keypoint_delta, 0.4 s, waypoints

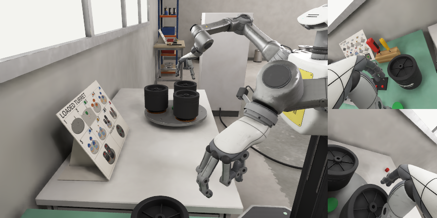R 121 339 1346, -1 100 1, -73 -1 68, 98, tips 9 -7 134, 26 106 137, 6 109 135, -10 44 72. L 125 333 408, 0 100 0, 87 0 49, 71, tips 12 -8 134, 26 -94 135, 7 -94 136, -11 -44 71. Base. Camera 568, 0 38 93, 100 0 0

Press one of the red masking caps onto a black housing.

R523515572492499529511501467t503516500i500491499m500482500r500500500 L501499501504500501496500497t500500500i500500500m500500500r500500499 B500500500
